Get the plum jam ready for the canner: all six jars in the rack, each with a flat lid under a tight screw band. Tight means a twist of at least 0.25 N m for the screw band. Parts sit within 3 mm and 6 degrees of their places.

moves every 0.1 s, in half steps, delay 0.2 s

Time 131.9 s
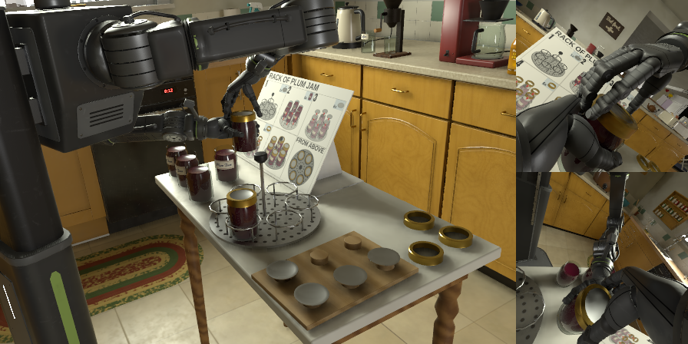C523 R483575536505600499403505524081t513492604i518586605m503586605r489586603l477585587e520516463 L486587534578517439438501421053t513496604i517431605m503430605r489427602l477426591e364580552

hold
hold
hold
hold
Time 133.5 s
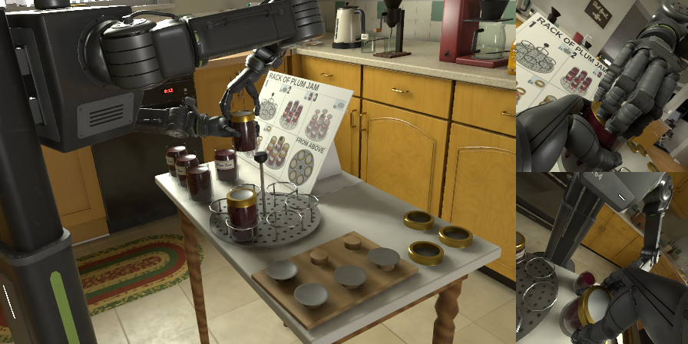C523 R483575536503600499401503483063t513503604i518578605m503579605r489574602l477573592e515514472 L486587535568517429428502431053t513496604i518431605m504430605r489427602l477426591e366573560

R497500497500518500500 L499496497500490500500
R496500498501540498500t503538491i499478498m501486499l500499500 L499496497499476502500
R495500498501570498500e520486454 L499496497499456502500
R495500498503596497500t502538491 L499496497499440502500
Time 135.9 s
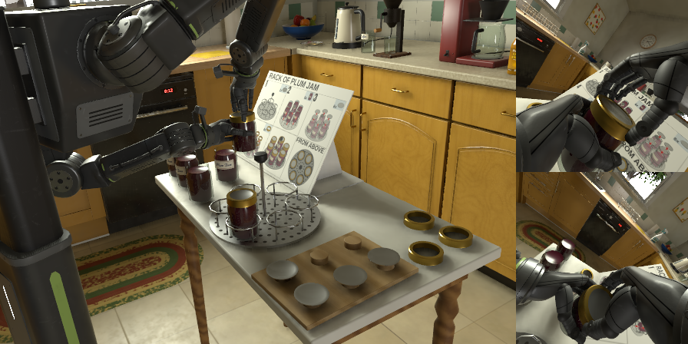C523 R482576536502600497473503596059t513505605i518576605m503578605r489573602l477573592e508481464 L486587537598517510510500401053t513496604i518431605m504430605r489427602l477426591e373598503

R499500502503552499500e548576475 L498496499500478500500
R502498501503548499500e539570482
R500498500503538499500 L498496499
R497498501503528499500
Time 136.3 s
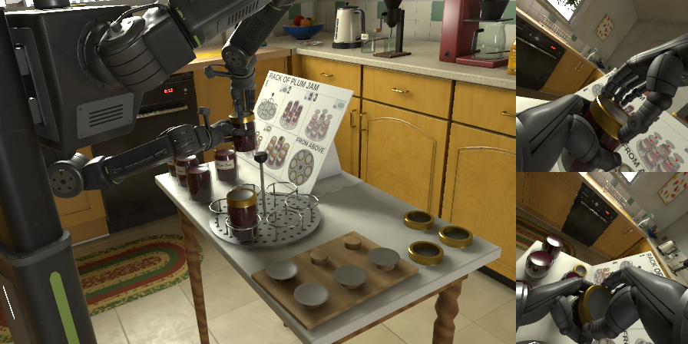C523 R482576536502600497495503600059t513505605i518576605m503578605r489573602l477573592e514489460 L486587538596517522522499402053t513496604i518431605m504430605r489427602l477426591e377598501

R497498501503520499500
R497498501500518500500
R498500499500516500500
R498500499500516500500
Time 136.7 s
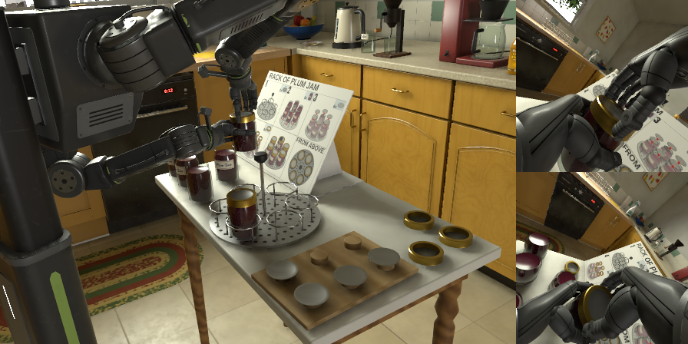C523 R482576536502600498510502599059t513505605i518576605m503578605r489573602l477573592e517495459 L486587538596517523523500403053t513496604i518431605m504430605r489427602l477426591e377597500

R498500499501514498500
R498500499501514498500
R497500501500514500500
R497498501502516501500
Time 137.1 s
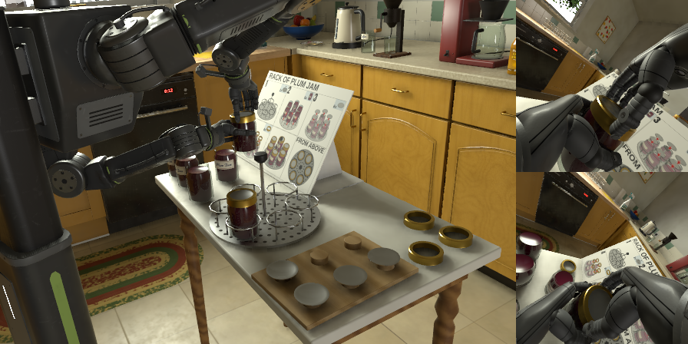C523 R482576536501600498519502598059t513505605i518576605m503578605r489573602l477573592e517496460 L486587538596517523523500403053t513496604i518431605m504430605r489427602l477426591e377597500

R497498501502516501500
R498498499503518499500
R498500499501526498500e491498520 Lt503457490r500508499
R498500499501532498500
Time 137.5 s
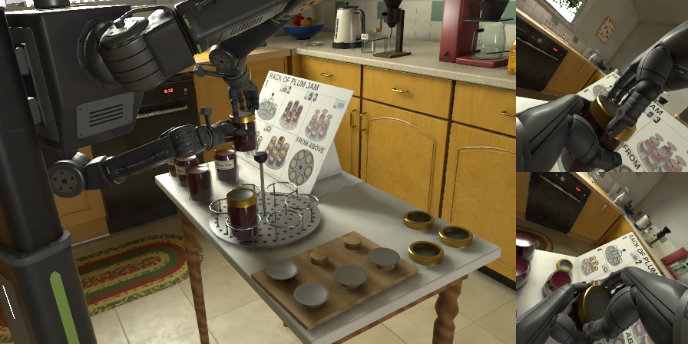C523 R482576537501600498526502596059t513505605i518576605m503578605r489573602l477573592e517497461 L486587538596517523523500403053t513496604i518431605m504430605r489427602l477426591e377597500

R497500501501532498500r502494499
R497500501501526498500
R498500499500520500500
R498498499500496500500t506539491i497480499r500494500 L498498499500500500500
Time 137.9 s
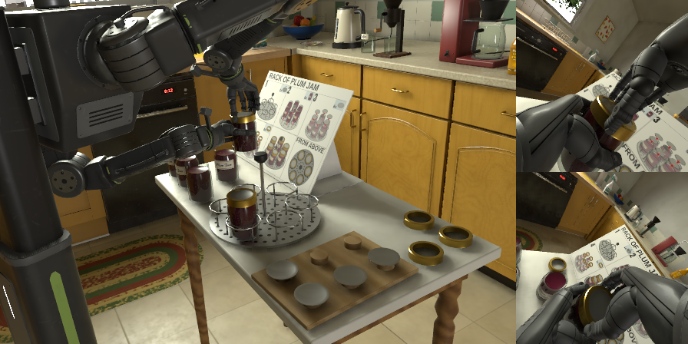C523 R482576537501600498540501591059t510505604i519575605m504578605r490574602l477573592e515497464 L486587538596517523523500403053t513496604i518431605m504430605r489427602l477426591e377597500

hold
hold
Rt507539491
hold
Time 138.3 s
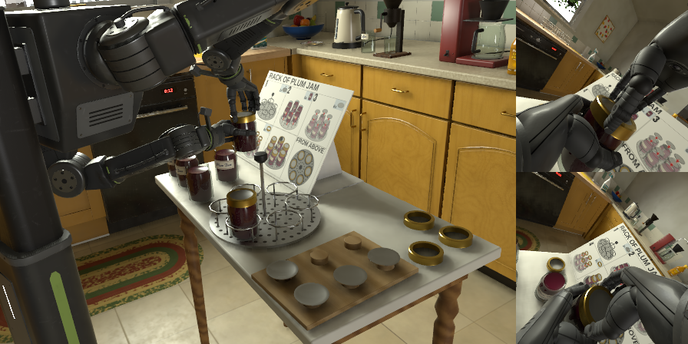C523 R482576537501600498541502591059t511505604i518576606m504578605r490574602l477573592e515497465 L487587538596517522522500403053t514496604i518431605m504430605r489427602l477426591e377597501

R496498498500504500500
R498498499500514500500
R498498499501526498500
R497498501501536498500t507539490i498479498
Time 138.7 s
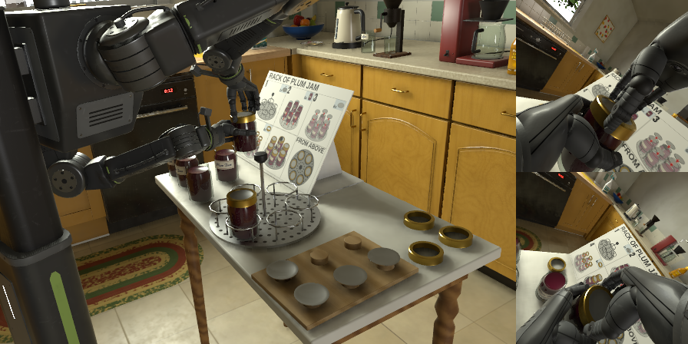C523 R482576537501600498540502592059t512505605i518576606m504578605r490574602l477573592e515497464 L487587538596517522522500402053t514496604i518431605m504430605r489427602l477426591e377597501

R497500501501540498500e486500531
R497500501503542499500t509539490m499486498 L496498500
R499498502503540499500t511539491
R498498499500494500500t514539491 L498498499500500500500
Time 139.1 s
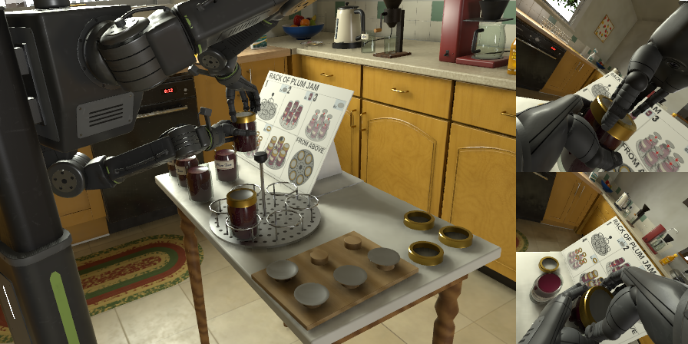C523 R482576537501600498555501584059t508505604i519575606m505578605r490575602l477573592e514497467 L487587538596517521522500402053t514496604i518431605m504430605r489427602l477426591e377597501

hold
Rt517540490i496481498r500494500
hold
R496498498
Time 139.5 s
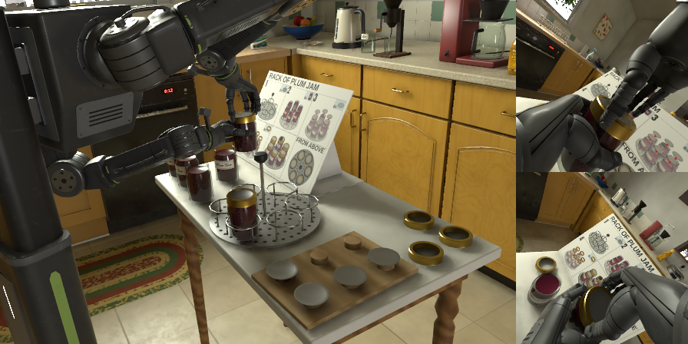C523 R482576537501600498555502583059t510504604i519575605m504577605r490574602l477573592e514498468 L487587538597517520520500402053t514496604i518431605m504430605r489427602l477426591e377597502

Lt501471496i499516498m500509498r501505500l500505501
Lt500493500i500504500m500502500r500501500l500501500
Lt500501500i500499500m500499500r500499500l500499500
Lt500502500m500499500r500499500l501500500
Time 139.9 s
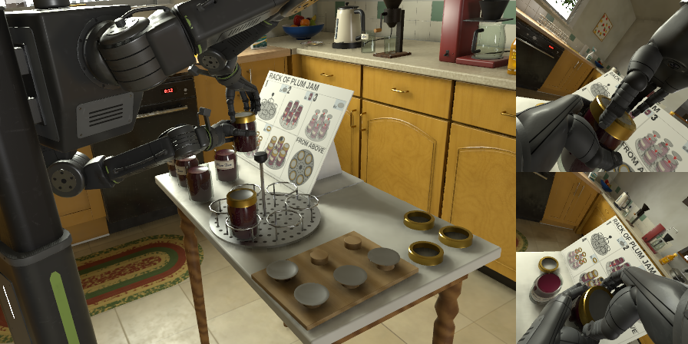C523 R482576537501600498553502585059t513505604i518576605m503578605r490574602l477573592e514498467 L487587537597517519520500402054t514496604i517430605m503430605r489427602l477426591e377597502

Rt507539490i498479498m500488499r500494500 Lt500502500i500500501m500498500r500498500l500498500
Rt501538491 Lt500502500i500500501m500497500r500497500l501499500
Lt500506500i500494500m500493500r500494500l501497499
Rt497538491i500478499r501497499 Lt500511500i500488500m500488500r500489500l501494497
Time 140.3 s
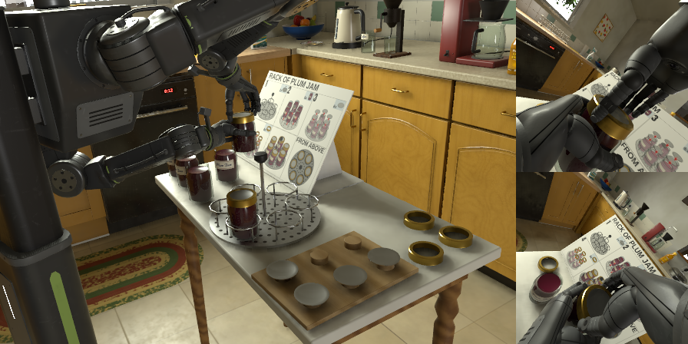C523 R482577537501600498554502584058t522506604i516576605m502576605r489571602l477573592e514498467 L487587538596517520521500402060t513499604i518426605m503428605r489425602l477422590e377597501

Lt500514497i500484497m500485500r500487500l500491496
Rt496538491m502489499r501498500 Lt500508499i500487497l499492496
Rt496538491r501496500 Lt500502500i500493497
Lt500498501r501499500
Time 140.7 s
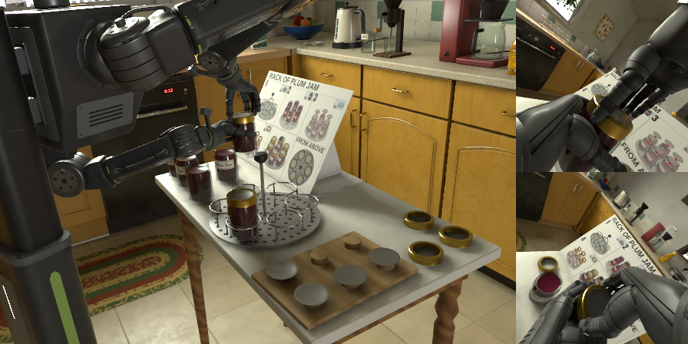C523 R482577537501600498554502584058t520506604i516576605m502576605r489571602l477573592e514498468 L487587538596517521521500402081t513512603i518410604m503413606r489412602l477414587e377597501

Rt496538491m502488499r502495499 Li500502501
Li500504502
Rt496538491 Li500505502
hold
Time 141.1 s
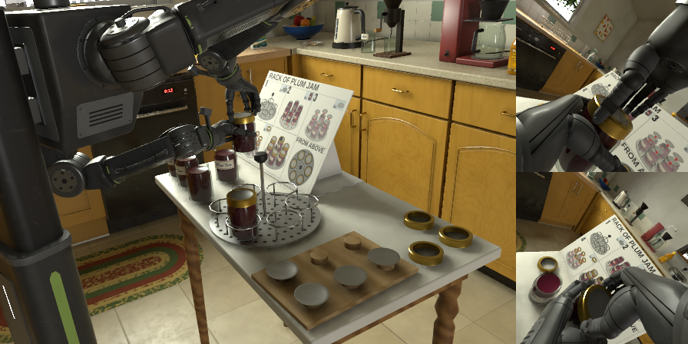C523 R482577537501600498554501584059t517506604i517576605m503577605r489572602l477573592e514498468 L487587537596517521521500402081t513511603i518407602m503410605r490410602l477414587e377597501

hold
hold
R506496492500498500500 L486498496
R533500469503494499500 L458498492
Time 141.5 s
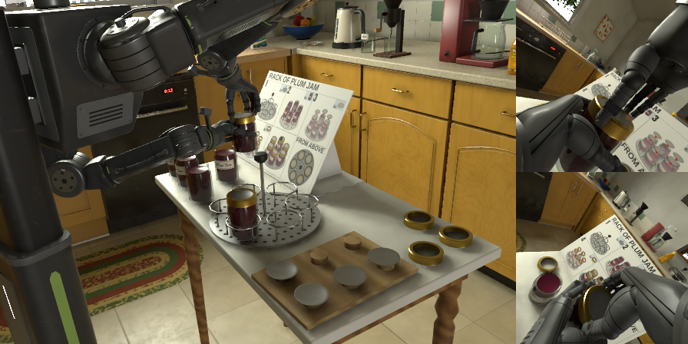C523 R482577537501600498554501584059t514505604i517576606m503577605r490573602l477573592e514498468 L487587537596517521521500402081t513511603i518411604m503410605r490410602l477413586e377597501

R566504439504488500500e536504402 L423498486
R595508404508480501500e556538332 L395500480
R611510378510472502500e554576279 L376500478500502500500t499498501
R612514359512466503500t498538491i500478498r501494500e532602239 L368502481501506498500
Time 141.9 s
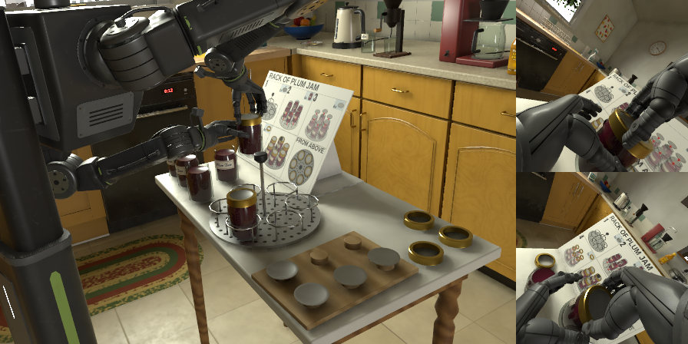C523 R486577534501600499552501585059t514505604i517576605m503577606r490573602l477573592e517499462 L482587537596518521521500402081t513512603i518411604m503410605r490410602l477413586e373598500

R607518346512462503500e492608225 L365504489501512498500
R589520334514460504500e448600232 L363508499501516498500
R567522324514460504500 L361512509501518498500
R534522318516462503500 L363516518500520500500e339424567
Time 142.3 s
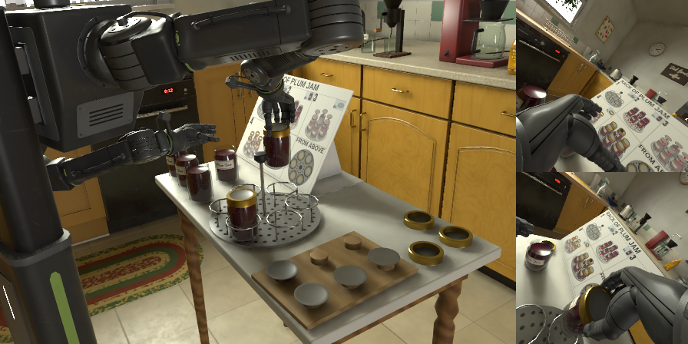C523 R505580512497600505535496594059t511505604i518575606m503578606r490574602l477573592e524511426 L461587533597518517518500402081t512510603i518411604m503410605r490410602l477413586e352596500

R504526323514466504500t503539491i498480498 L365520528500522500500
R473528337512472503500 L371524539498524499500e359394562
R459532366509478504500 L382526549499526497500e383408464
R462538409505484502500 L392532562499526497500e438440344
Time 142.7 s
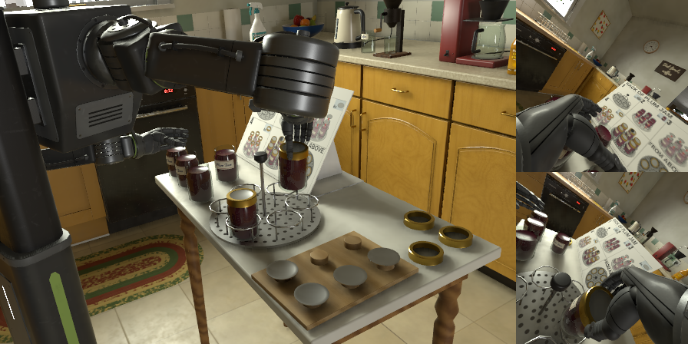C523 R511584484494599511515490598059t510505604i518575605m503578606r490574602l477573592e509524388 L440590536598518507507500400081t512510603i518411604m503410605r490410602l477413586e327586509

R472542449t504539491r500494500e459498469 L393544569500526500500e498476281
R486532476 L394558578500524504500e528498322
L397564586500522504500e527508418
L414564596499520502500e512514512
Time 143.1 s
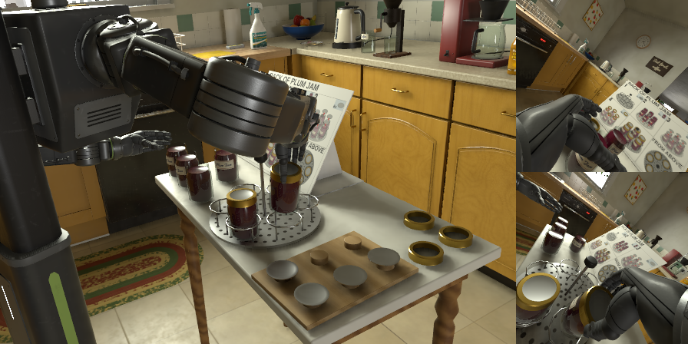C523 R506590470492599514507486599059t512505604i518576605m503578606r489574602l477573592e492529373 L424595545598516492492500400081t512510603i518411604m503410605r490410602l477413586e314575496

L434564606500520500500e499516576
L457564612501518498500e500520614
L479564613500516500500e511524623
L504560600500510500500e527528608
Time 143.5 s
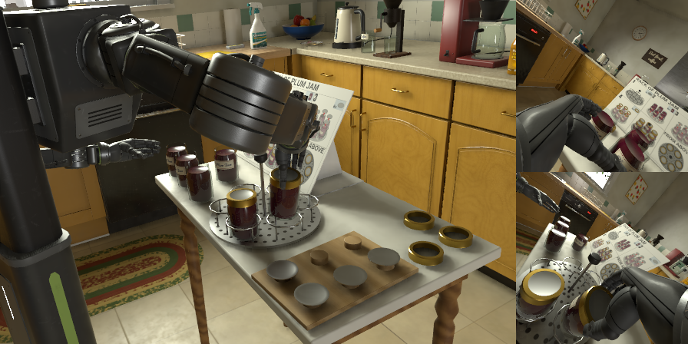C523 R506592469491599514507487599059t512505604i517576605m503578606r489574602l477573592e492528373 L411605558596517480480500402081t512510603i518411604m503410605r490410602l477413586e318577489

L522550580e537530584
L537534549501502503500e539526556
L540520522e531520533
Rt504539491m501487498 L532510507e521512518
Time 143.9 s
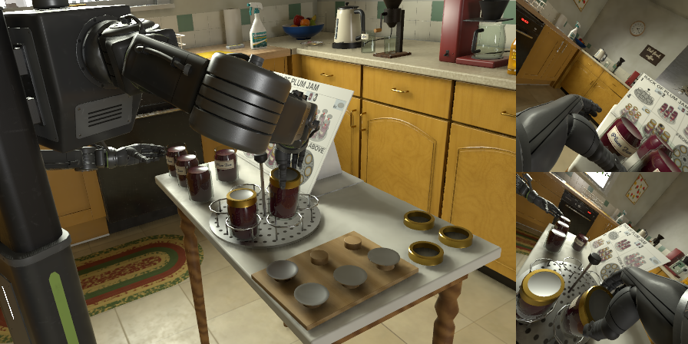C523 R506592469491599513507487599059t512505604i517576605m503578606r489574602l477573592e492528373 L412614573595517474474500403081t512510603i518411604m503410605r490410602l477413586e321582506

Le509506509
L506502501500500500500
L500500500
hold
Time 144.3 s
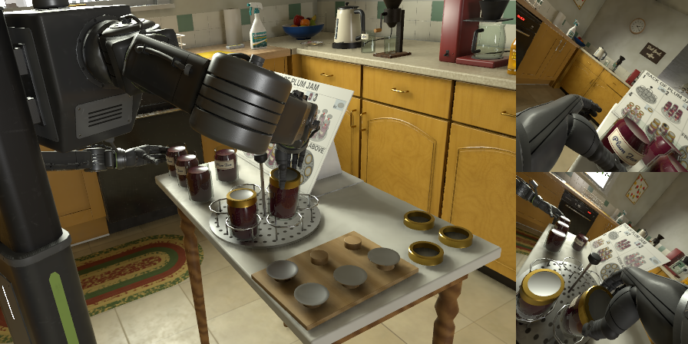C523 R506592469491599513507487599059t514505604i517576605m503577605r489573602l477573592e492528373 L417616575595518474474500403081t512510603i518411604m503410605r490410602l477413586e325584510

hold
hold
hold
R497496501 L498500499
R497494501 L497502501
Rt501539491
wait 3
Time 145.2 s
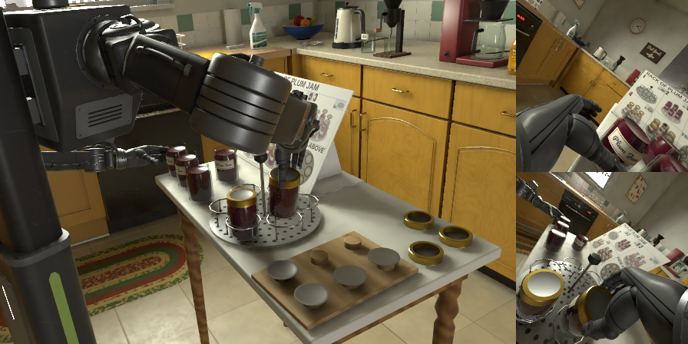C523 R506592469491599513507487599059t514505604i517576605m503577605r489573602l477573592e493528373 L417617575595518474474500404081t512510603i518411604m503410605r490410602l477413586e325584510

R498500499
R498504499
R498508499499500497500e507490503
R498510499t500539491e510488507
R498512499e512486507
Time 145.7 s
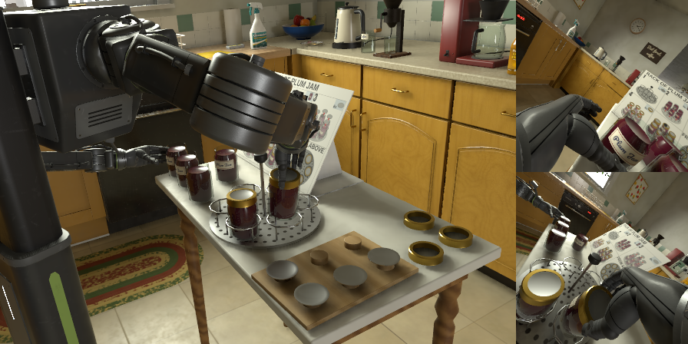C523 R506593469491599513507487599059t514505604i517576605m503577605r489573602l477573592e493528373 L417617575595518474474500403081t512510603i518411604m503410605r490410602l477413586e325584510

R499510497
R501506494
R503502488
R501500492496500498500
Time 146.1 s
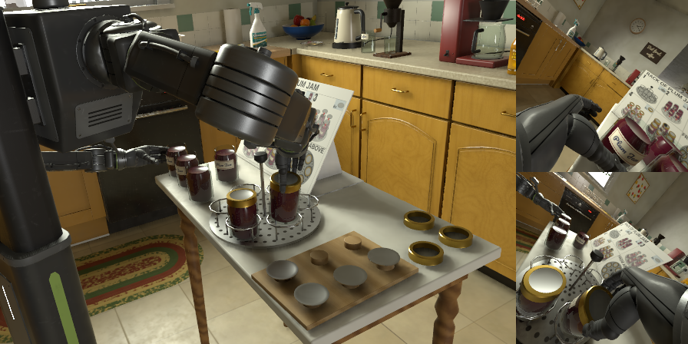C523 R506595469492599513507487599059t513505604i517576605m503577605r489573602l477573592e494526374 L417617575595518474474500403081t512510603i518411604m503410605r490410602l477413586e325584510

R497500501492500494500
R493500510488500493500
R492502514486500492500
R490502513486500492500
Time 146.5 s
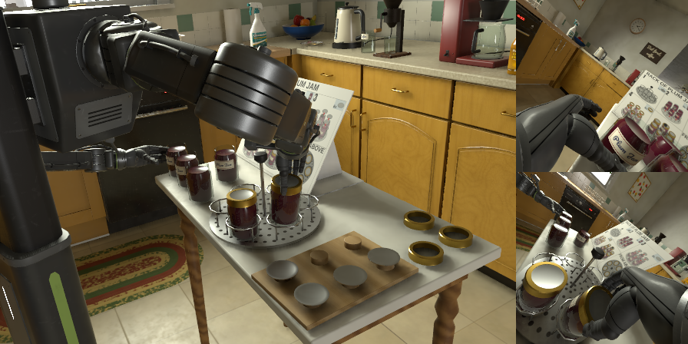C523 R506596468493599511507490599059t513505604i517576605m503577605r489573602l477573592e494526374 L417617575595518474474500403081t512510603i518411604m503410605r490410602l477413586e325584510

R490504513485500494500
R490504513488500493500
R492504514490500493500
R493506512492500494500
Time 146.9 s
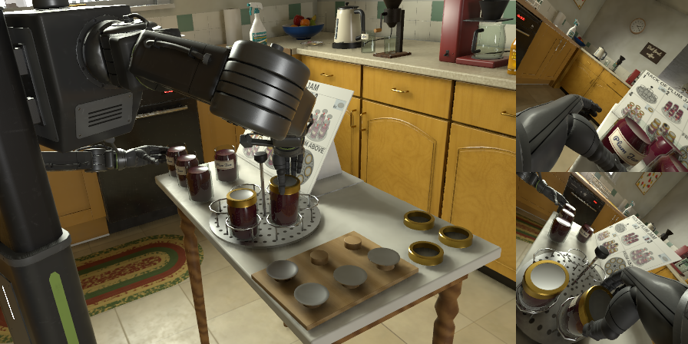C523 R505597470497600503506497600059t513505604i517576605m503577605r489573602l477573592e498526377 L417617575595518474474500403081t512510603i518411604m503410605r490410602l477413586e325584510

R493506510493500495500
R495508507
R497510503
R496512500
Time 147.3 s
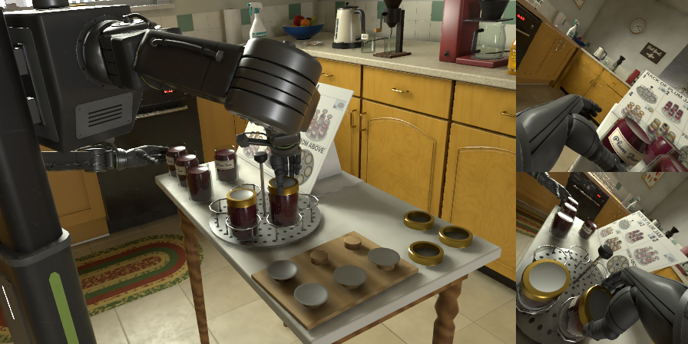C523 R505598472500600499506501600059t513505604i517576605m503577605r489573602l477573592e502526380 L417617575595518474474500403081t512510603i518411604m503410605r490410602l477413586e325584510

R496514498
R496512498
R498512499
R498512499
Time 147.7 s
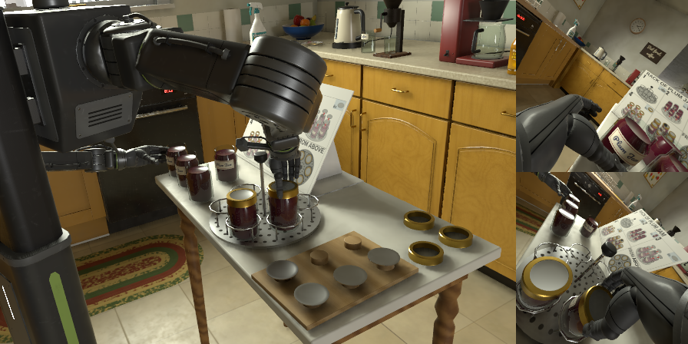C523 R505601472501600498506502600059t513505604i517576605m503577605r489573602l477573592e503526382 L417617575595518474474500403081t512510603i518411604m503410605r490410602l477413586e325584510

R498512499
R497512501e511496509
R497510501e513492510
hold
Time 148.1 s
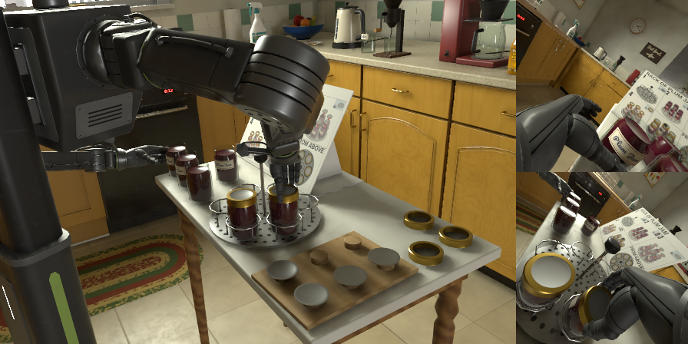C523 R505603472501600498506502600059t513505604i517576605m503577605r489573602l477573592e504526383 L417617575595518474474500403081t512510603i518411604m503410605r490410602l477413586e325584510

hold
R498502499
hold
hold
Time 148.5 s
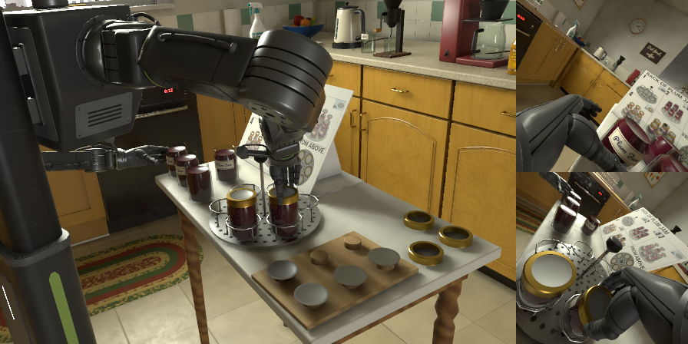C523 R504604472501600499506501600059t513505604i517576605m503577605r489573602l477573592e506525384 L417617575595518474474500404081t512510603i518411604m503410605r490410602l477413586e325584510

hold
R498498499t500524497i500487500m500492500r501497500 L522498490
Rt500504500i500498500m500499500r500499500 L546498481500502500500
R497496501t500499500i500501500m500501500r500501500l500501500 L568496475
R499492502t500499500i500501500m500501500r500502500l500502500 L573498473
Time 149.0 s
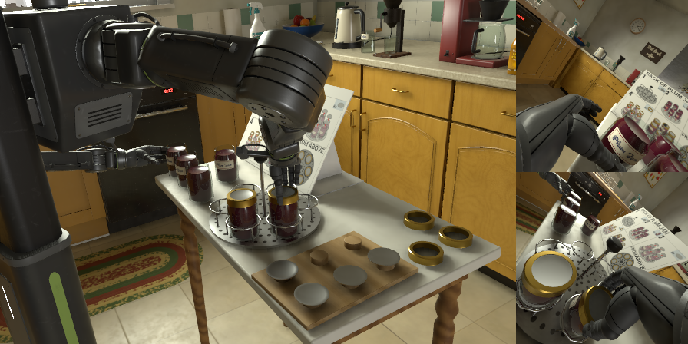C523 R504604472501600499506501600060t513505604i518576605m503578605r489573602l477573592e506525384 L418617574595517474474500404081t512510603i518411604m503410605r490410602l477413586e325584510

R497470501t500499500i500502500m500502500r500502500l500503499 L565498476500502500500
R499448497t500499500i500503500m500503500r500503500 L550498481
R504444486502502501500t500493499i500507500m500507500r500507500l500506498 L531498490
R510454472502506501500t500490499m500509500r500509500
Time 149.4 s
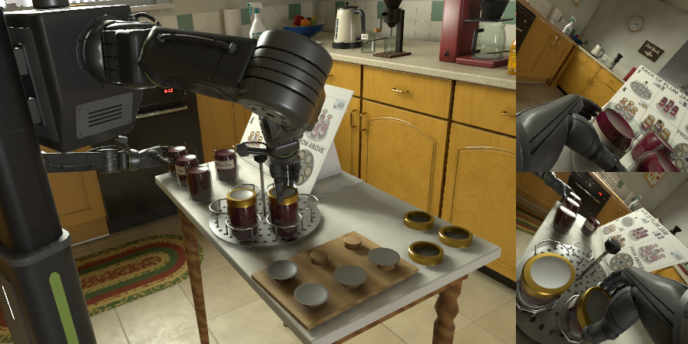C523 R504602472501600498506502600065t513501604i518578605m503580605r489576602l477575592e505525384 L429616571595517473473500404081t512510603i518411604m503410605r490410602l477413586e329587512

R522472435502514501500t500494500i500505500m501505500r500506500
R527486398500522500500i500501500m501500500l500505498e397484422 Lt501500500
R520504360500532500500t500501501i500498500m500497500l500504498e362476411
R506522339500540500500m500497500e345470416
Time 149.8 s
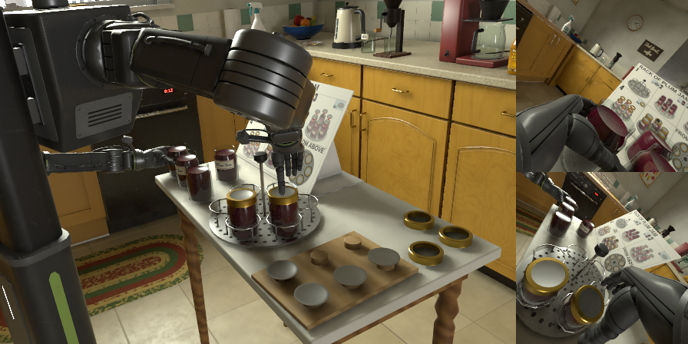C523 R507595467500600499510501599081t513493604i518586605m503588605r489584602l477580590e499523378 L432616570595517473472500404081t512511603i518411604m503410605r490410602l477413586e330587513

R480546332502544501500t500501500m500498500e344466433
R464568340500544500500t500501500e358472451
R461582376500536500500e390502467 Lt500499500
R466586417500526500500e427530481 L500500500e501500498
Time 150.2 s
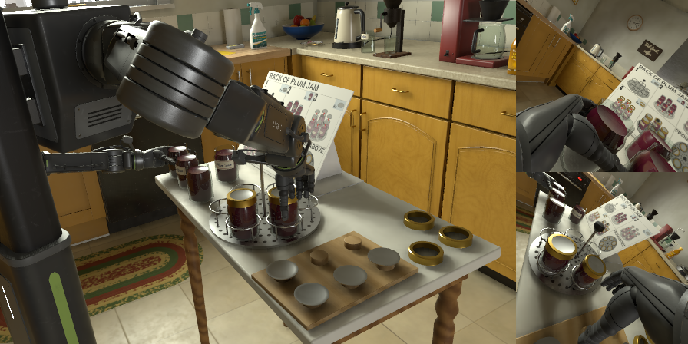C523 R508599443500600500530500595077t513494604i518583605m503584605r489584602l477582589e477519364 L432616570595517473472500404081t513511603i518411604m503410605r490410602l477413586e330587514

R477566457499516502500e460536491 Le502502496
hold
R494516493
Lt500498501
